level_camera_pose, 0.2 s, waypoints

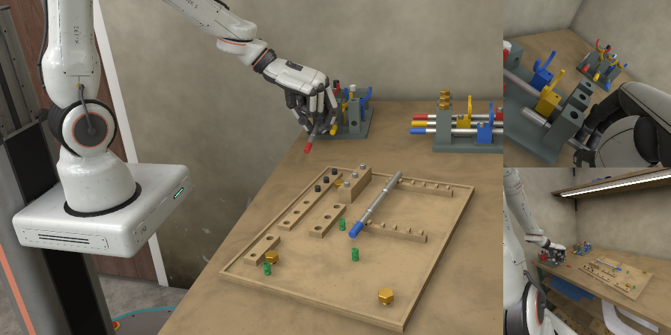R 92 493 1244, 11 99 0, 95 -10 -28, 7, tips 22 54 176, 34 82 178, 9 83 177, -15 61 79, -31 60 72. Base. Camera 541, -6 42 90, 99 13 0
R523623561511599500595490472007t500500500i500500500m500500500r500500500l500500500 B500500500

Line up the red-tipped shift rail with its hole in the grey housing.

R523623561511599500595490472002t500499500i500501500m500501500r500501500l501499501
